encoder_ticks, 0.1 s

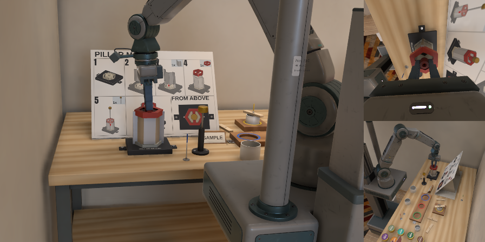R joints -42 27 -1 101 -4 55 -45, 435 321 956, 0 -8 -100, 100 -2 0, 22. Torso joints 491. Base. Camera -692 461 1239, 94 -20 -28, -20 -98 4
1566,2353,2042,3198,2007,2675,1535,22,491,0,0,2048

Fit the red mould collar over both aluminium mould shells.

1567,2351,2042,3201,2007,2674,1534,40,491,0,0,2048
